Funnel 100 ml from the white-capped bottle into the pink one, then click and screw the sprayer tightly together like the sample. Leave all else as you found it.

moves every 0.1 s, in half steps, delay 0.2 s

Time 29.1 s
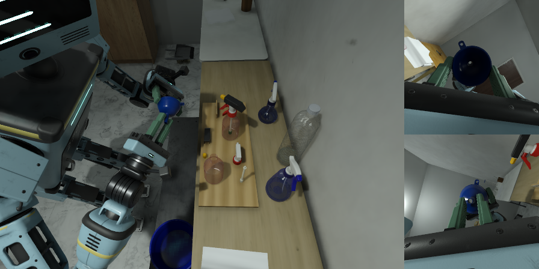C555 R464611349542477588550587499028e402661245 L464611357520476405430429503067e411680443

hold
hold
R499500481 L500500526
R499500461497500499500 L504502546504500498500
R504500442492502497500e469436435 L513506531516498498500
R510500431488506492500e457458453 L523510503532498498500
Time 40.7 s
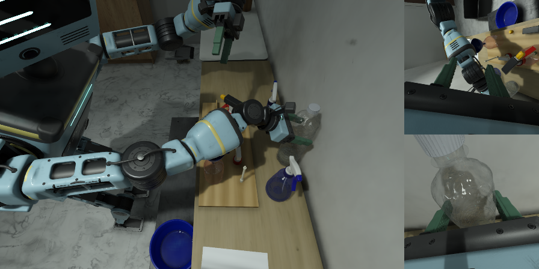C555 R571637351590544501501500400076e456612310 L502593385475558422541579546053e458607449

hold
R500500500500500500496
R500500500500500500505
hold
R500498500500500500505
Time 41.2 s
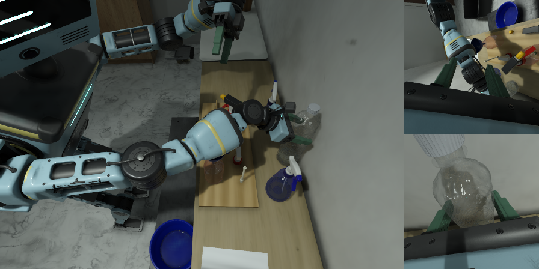C555 R571637351590544501501500400071e456612310 L502593385475558422541579546053e458607449

R498490501
R494480500500500500505
R487460501
R480442499
R469428498498500501500
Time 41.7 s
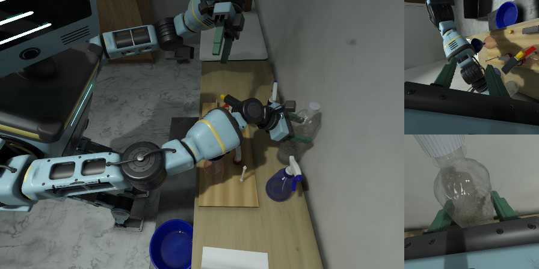C555 R570636351590544501501500400069e456611309 L502593385475558422541579546053e458607449

R458420498498498501500
R447412498497498499500
R438406497496498500500
R436406496496498502500
R434408493494496502500
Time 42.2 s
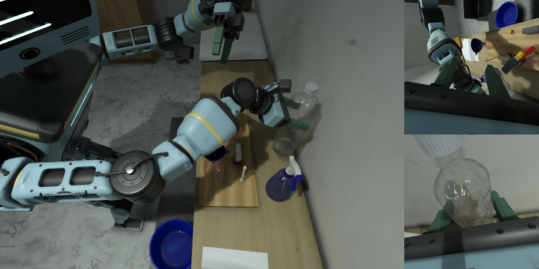C555 R560617351590544501501498400068e456602297 L502593385475558422541579546053e458607449

R434420482490492502500
R435434468484488502500 L498500496499500498500
R436454451476484504500 L496500486500500494500
R438472433467478505500e471468415 L493500473499498487500
R438488418459472506500 L489500453501496480500
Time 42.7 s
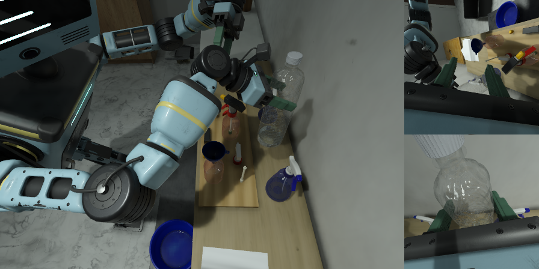C555 R543595347589546502507490401068e454591284 L502593384475558422541579546053e458607449

R438500407456470508500 L486500434499496472500
R440514408454468508500 L483500416499494466500
R443524413456468508500 L480500404498494460500
R445542425457470507500 L478500399498494458500
R448560437459470506500 L479502398498494460500
